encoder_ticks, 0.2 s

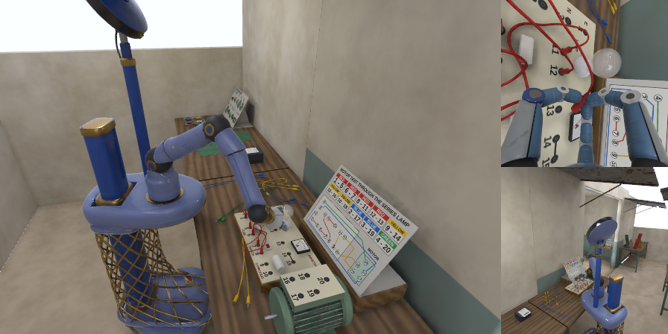R joints 19 51 -17 97 74 65 -88, 570 -93 132, 37 64 -67, 90 -8 42, 6, tips 0 -13 132, 6 7 130, -7 8 131. Torso joints 585. Base. Camera 472 -1036 909, -3 88 -48, 100 3 1
2263,2631,1858,3156,2887,2790,1043,6,0,-13,132,6,7,130,-7,8,131,585,0,0,2048

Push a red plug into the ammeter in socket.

2303,2721,1900,3099,2941,2813,1044,0,0,-4,126,0,-1,124,0,1,125,585,0,0,2048
